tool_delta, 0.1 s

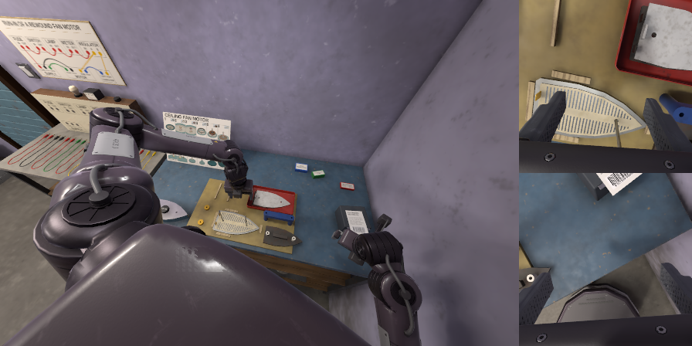R 305 601 170, 20 94 28, 81 0 -59, 110. L -83 681 411, 1 99 11, 100 0 -8, 79. Head 36 51. Camera 838, 0 78 63, 100 0 0

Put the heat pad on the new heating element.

R500500500 L521515502493504548497 E500500
